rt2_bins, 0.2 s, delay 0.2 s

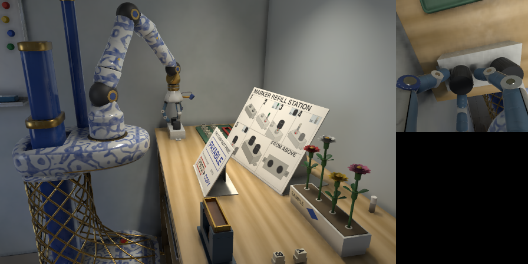R 364 233 70, 0 0 -100, -66 -75 0, 45, tips 0 -31 147, 26 15 147, -26 15 147. Base. Camera 198 -1238 488, 18 93 -31, 98 -19 0

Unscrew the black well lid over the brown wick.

0 128 128 128 128 128 131 191 128 132 128 124 125 128 131 126 128 128 128 128
